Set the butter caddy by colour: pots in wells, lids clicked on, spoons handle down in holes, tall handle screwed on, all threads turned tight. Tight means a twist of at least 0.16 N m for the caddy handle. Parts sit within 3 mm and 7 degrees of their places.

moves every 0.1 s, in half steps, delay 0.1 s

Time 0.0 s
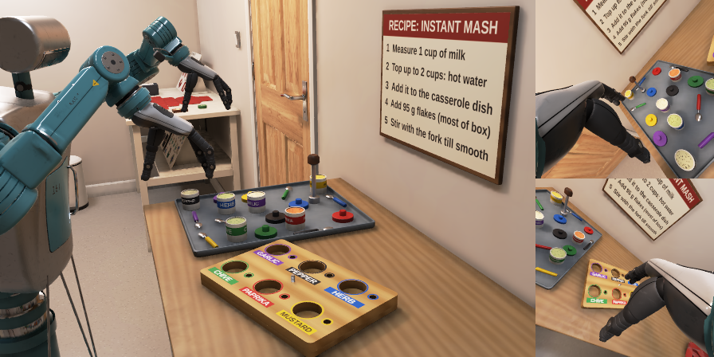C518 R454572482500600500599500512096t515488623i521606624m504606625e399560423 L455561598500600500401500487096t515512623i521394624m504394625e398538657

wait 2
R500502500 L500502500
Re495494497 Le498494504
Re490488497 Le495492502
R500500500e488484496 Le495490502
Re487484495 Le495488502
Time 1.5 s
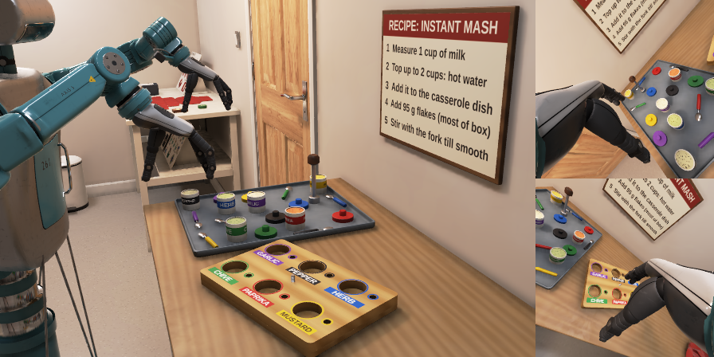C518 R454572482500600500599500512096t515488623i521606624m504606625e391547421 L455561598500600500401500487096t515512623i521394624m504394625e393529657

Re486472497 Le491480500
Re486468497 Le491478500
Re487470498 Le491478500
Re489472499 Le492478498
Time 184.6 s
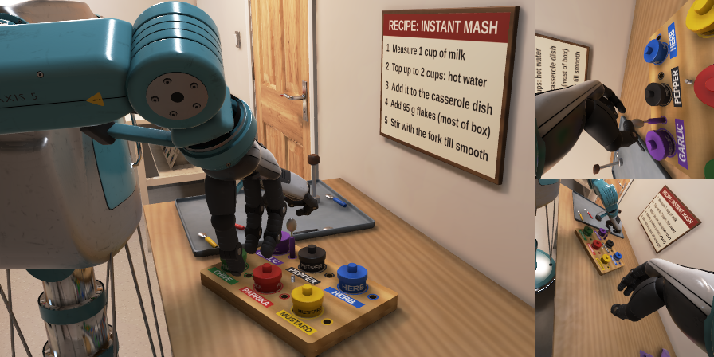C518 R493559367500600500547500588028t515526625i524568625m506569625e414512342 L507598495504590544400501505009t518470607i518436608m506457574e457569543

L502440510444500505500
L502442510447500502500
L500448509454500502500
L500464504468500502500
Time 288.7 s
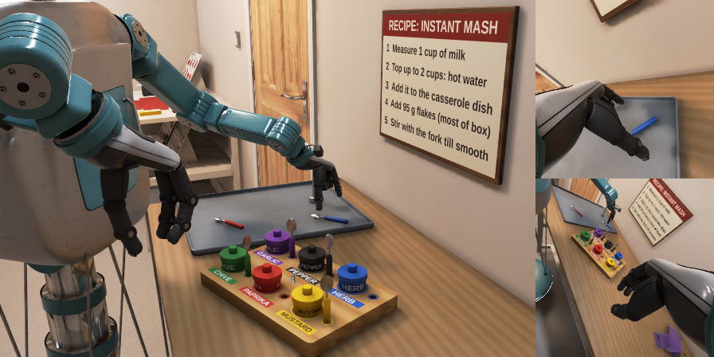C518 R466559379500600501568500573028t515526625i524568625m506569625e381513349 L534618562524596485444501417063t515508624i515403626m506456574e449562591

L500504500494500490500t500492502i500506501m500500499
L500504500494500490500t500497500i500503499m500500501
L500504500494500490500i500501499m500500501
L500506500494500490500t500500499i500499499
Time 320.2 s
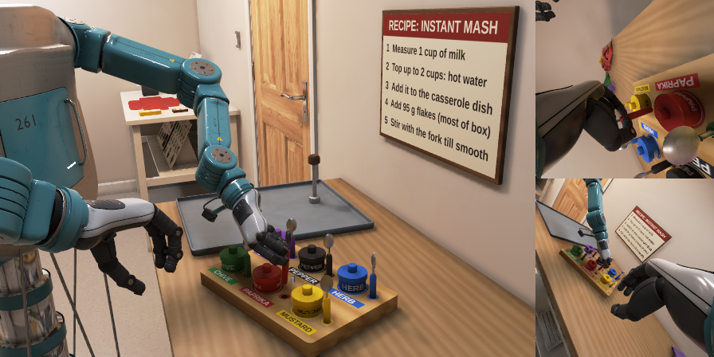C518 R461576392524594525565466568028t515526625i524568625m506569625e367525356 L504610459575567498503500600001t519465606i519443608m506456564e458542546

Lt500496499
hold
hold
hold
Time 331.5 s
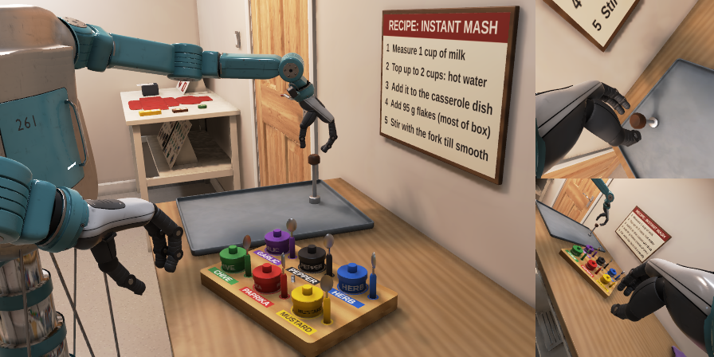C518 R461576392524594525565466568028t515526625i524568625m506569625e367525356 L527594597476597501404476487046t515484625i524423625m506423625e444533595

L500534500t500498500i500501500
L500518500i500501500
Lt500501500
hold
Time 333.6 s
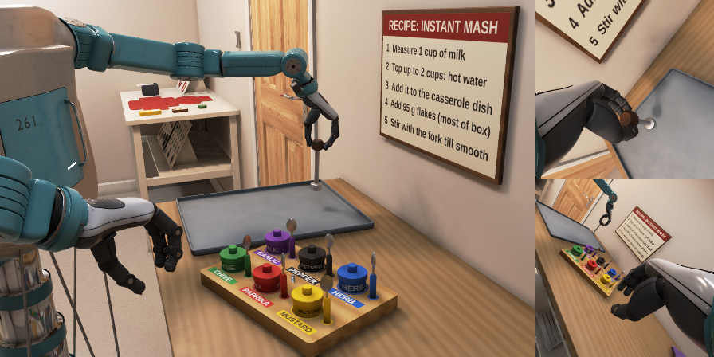C518 R461576392524594525565466568028t515526625i524568625m506569625e367525356 L531583581475597501404476487028t516474624i523431625m506431625e448530590

L517466383
L513472381498500499500e528490454
L507476380e529490452
L502480380e527494446
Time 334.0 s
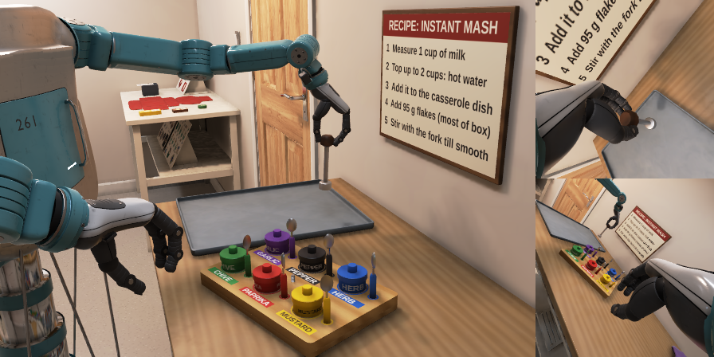C518 R461576392524594525565466568028t515526625i524568625m506569625e367525356 L533577555476597500404476487028t516474624i523431625m506431625e454528580

L496486379e527498442
L492488379e523498440
L485490378e522500439
L478492379e521500437
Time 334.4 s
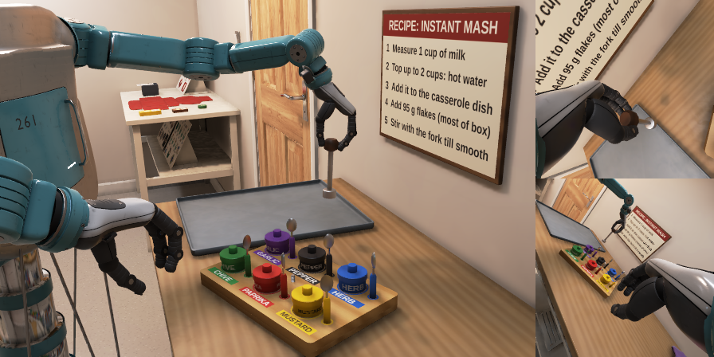C518 R461576392524594525565466568028t515526625i524568625m506569625e367525356 L532575533476597500404476487028t516474624i523431625m506431625e459528568

L473496381e513504439
L467498383e512502437
L462502384e508504435
L457502386e506502436
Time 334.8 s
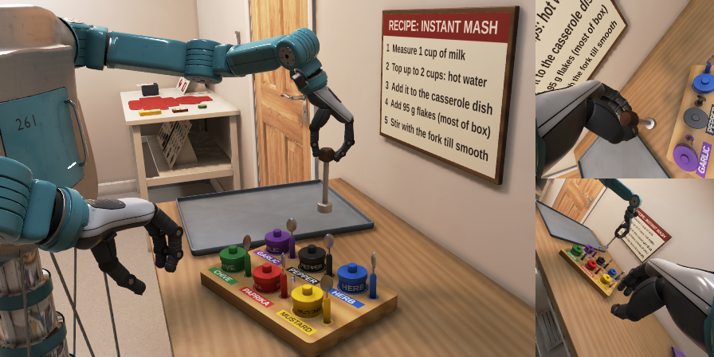C518 R461576392524594525565466568028t515526625i524568625m506569625e367525356 L525574508476597500404476487028t516474624i523431625m506431625e461529554

L451508388
L447510392
L444516398
L448524409
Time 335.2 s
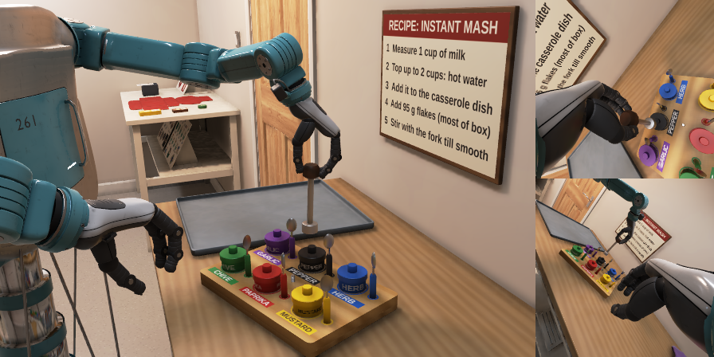C518 R461576392524594525565466568028t515526625i524568625m506569625e367525356 L514576484476597500404476487028t516474624i523431625m506431625e461530540

L463534436
L480536465
L490524488
L497508496
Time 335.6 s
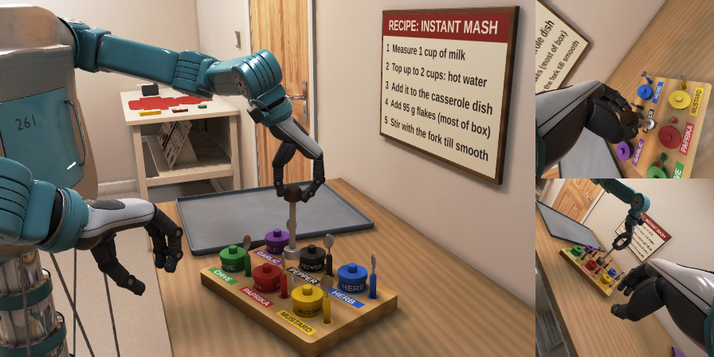C518 R461576391524594525565466568028t515526625i524568625m506569625e367525356 L507582473476597500404476487028t516474624i523431625m506431625e459534534

hold
hold
hold
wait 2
L497502501501500494500
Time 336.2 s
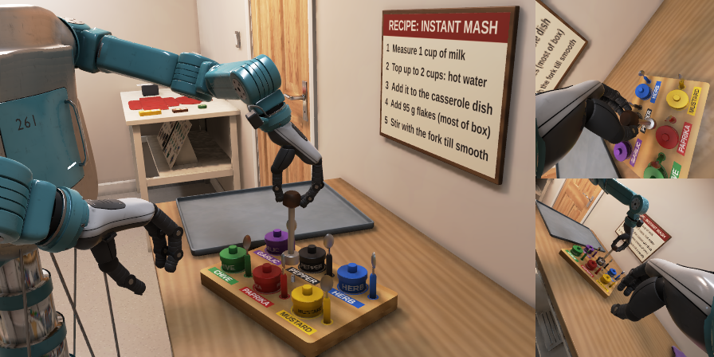C518 R461576392524594525565466568028t515526625i524568625m506569625e367525356 L507583472476597500404476487028t516474624i523431625m506431625e459534534

L493506501500500491500t499487497i500507498
L493516501499500493500
L497524501
L499526502
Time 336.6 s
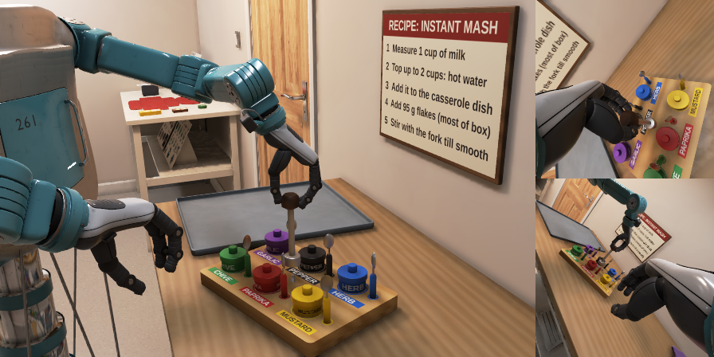C518 R461576392524594525565466568028t515526625i524568625m506569625e367525356 L506585473481598500403481487028t514474624i524431625m506431625e458537536

L500524500
L500522500
L500518500t502487497
L500514500
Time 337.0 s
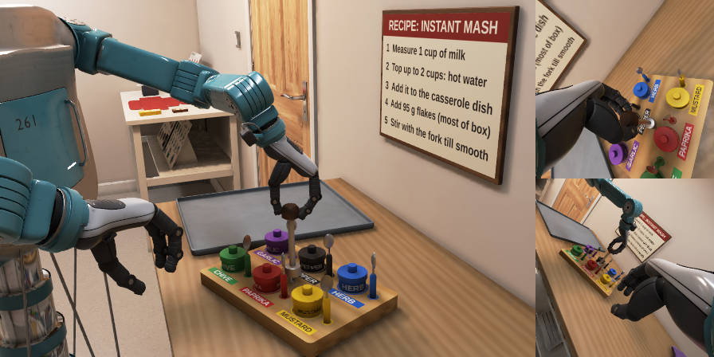C518 R461576392524594525565466568028t515526625i524568625m506569625e367525356 L506590473480598500403480487028t514474624i524432625m506431625e458539535

L500512500
L500508500
hold
hold
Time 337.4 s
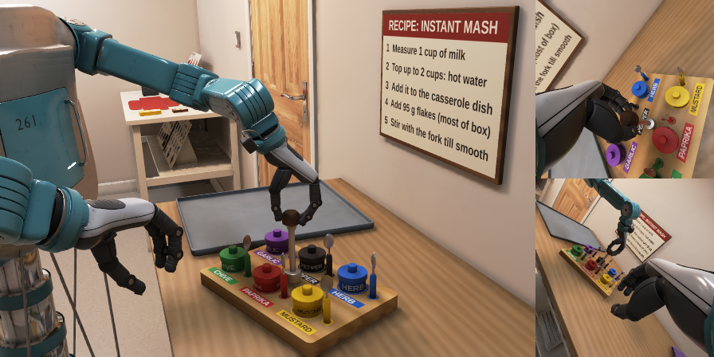C518 R461576391524594525565466568028t515526625i524568625m506569625e367525356 L506592473480598500403481487028t515474624i524431625m506431625e457540535

L500502500500546500500e506492528
L499502497500594500500
L498500499500614500500
L498502499500614500500
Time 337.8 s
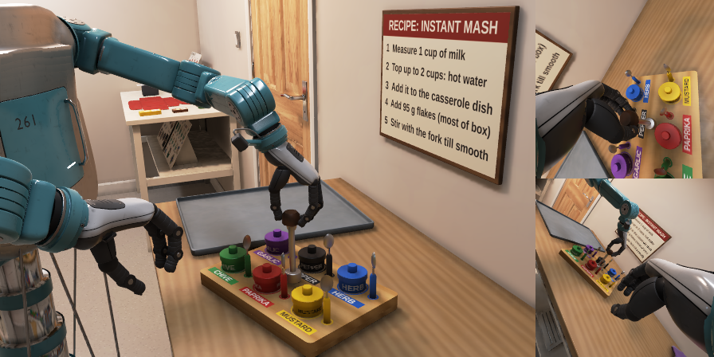C518 R461576392524594525565466568028t515526625i524568625m506569625e367525356 L506592473482598508406481529028t515474624i524431625m506431625e459538542

L498502499500612500500
L498500499500610500500
L497500501499610502500
L497502501499610502500
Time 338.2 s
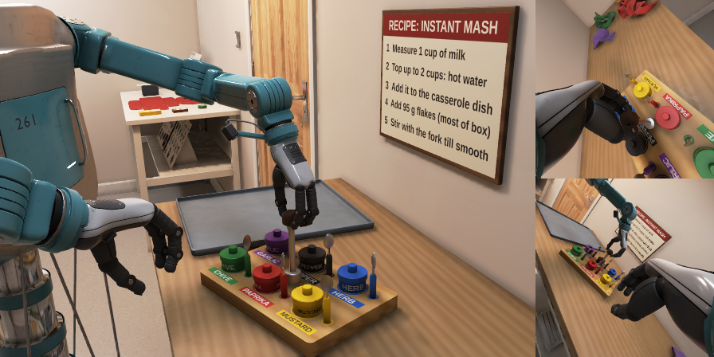C518 R461576392524594525565466568028t515526625i524568625m506569625e367525356 L506592473494598519456480588028t516474624i524431625m506431625e459537543

L497502501500602500500
L499500502500594500500
L499500502500580500500
L499500502500546500500
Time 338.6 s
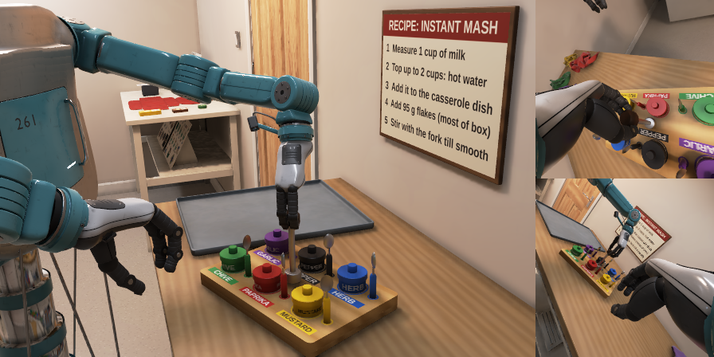C518 R461576391524594525565466568028t515526625i524568625m506569625e367525356 L506592473509598517531481593028t516474624i524431625m506431625e458533528

L499500502
hold
hold
Lt501492498i499505499m500505498
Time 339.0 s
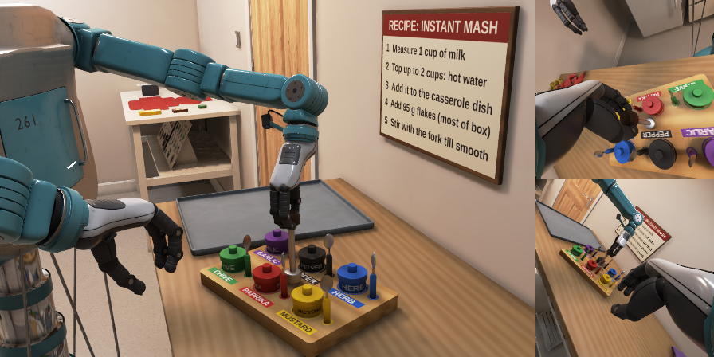C518 R461576391524594525565466568028t515526625i524568625m506569625e367525356 L506592473510598517537481591029t516475624i524430625m506431626e457532526

Lt500498500i500501500m500501500
Lt500501500i500499500m500499500
Lt500501500i500499500m500499500
Lt500502500i500498500m500498500
Lt500503500i500498500m500498500
L500502500t500503500i500497500m500497500
Lm500497500
Li500499500m500499500
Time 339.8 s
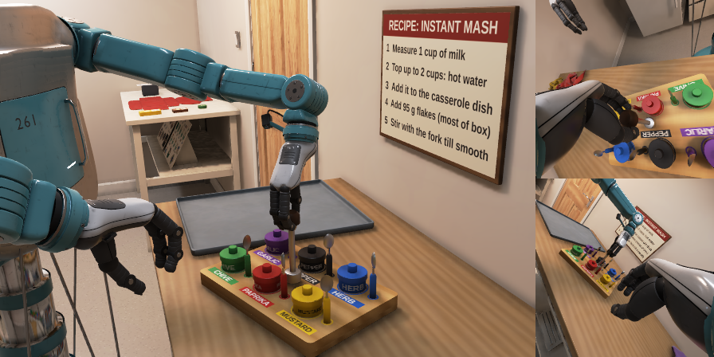C518 R461576392524594525565466568028t515526625i524568625m506569625e367525356 L507592473510598517537480591037t515478624i525426625m506426626e457532526

Lt500502500m500499500
L500498500501490498500
L501498498504458497500i499500500
L501498498507426499500t500501500e510516565
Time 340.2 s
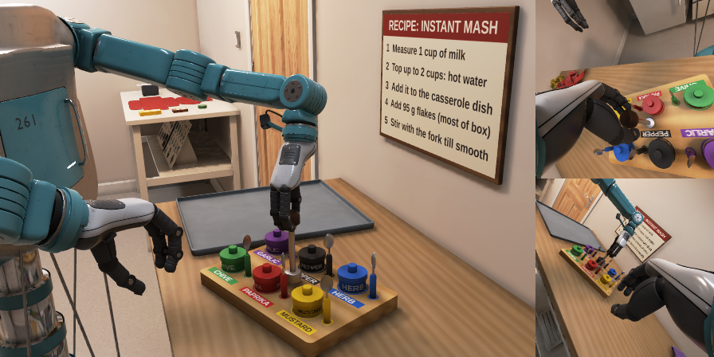C518 R461576391524594525565466568028t515526625i524568625m506569625e367525356 L507592473507598521518478596039t515480624i524426625m506425626e458534531

L502498496507408499500
L502500496509398500500
L504500497508394502500
L505500498507394504500
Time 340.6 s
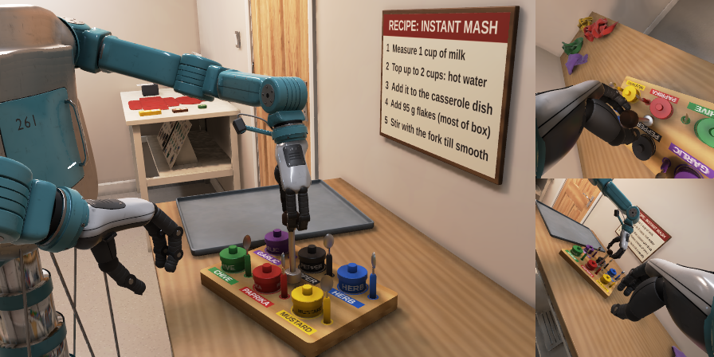C518 R461576392524594525565466568028t515526625i524568625m506569625e367525356 L506592473491596527457472586040t515480624i524426625m506425626e459535539

L506500501506394505500e501490485
L504500502508392506500
L505498503505392507500
L504500502504394509500
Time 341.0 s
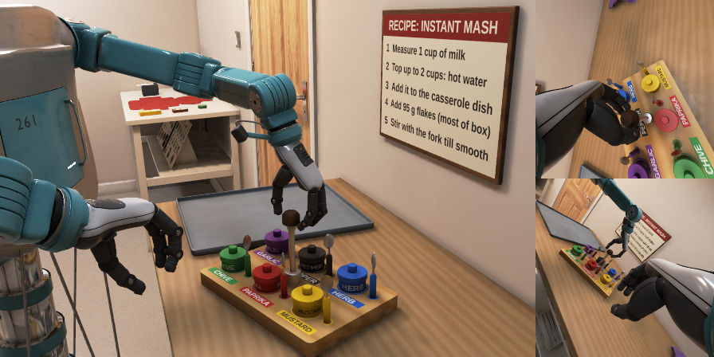C518 R461576391524594525565466568028t515526625i524568625m506569625e367525356 L507592473469594516411466530040t515480624i524426625m506425626e459533533

L504502506502394510500
L501502507502394510500
L501502507500394509500
L499500506498394508500e493482465
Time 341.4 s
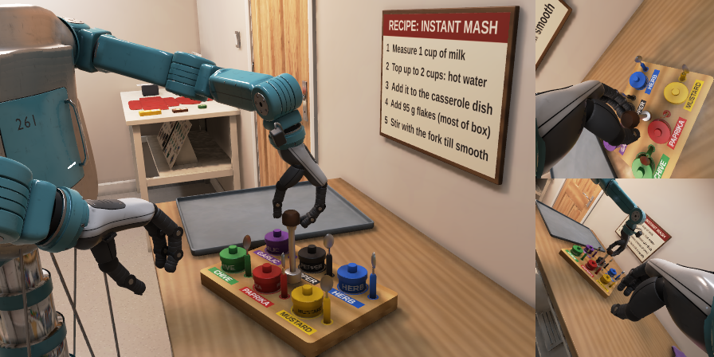C518 R461576392524594525565466568028t515526625i524568625m506569625e367525356 L507592473460591487418459459040t515480624i524426625m506425626e457532524

L496500507495394509500e499474479
L496500507495396506500t500499500i500502500m500502499e501476489
L497500505496428504500t500493500i500507500m500508499
L499500502497470501500t500495500i500505500m500505500
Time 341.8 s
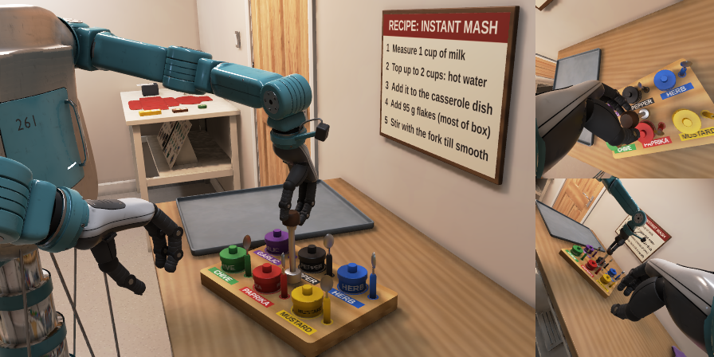C518 R461576392524594525565466568028t515526625i524568625m506569625e367525356 L507592473475588460466453418033t515477624i524429626m506430625e457528521

L500500500t500496500i500502500m500502500
Lt501491498i499503499m500502499
Lt501485496i499506498m500505497
L501500498500504500500m500505498
L504500497500540500500t501486497i499508498m500507498
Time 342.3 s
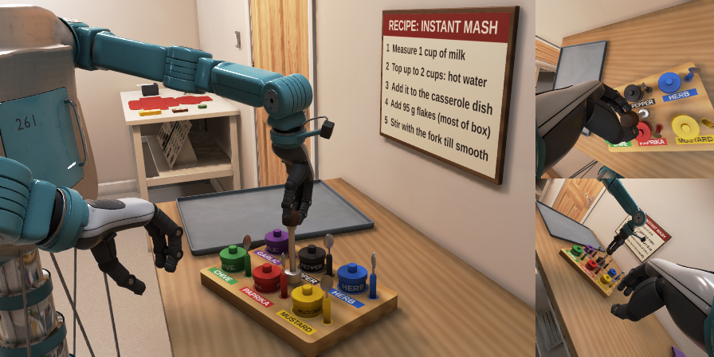C518 R461576391524594525565466568028t515526625i524568625m506569625e367525356 L507592473475588460466453419030t515475624i524430625m506430624e457529521

L504500496500586500500
L505500494500614500500
L505500491500620500500
L503500490500622500500
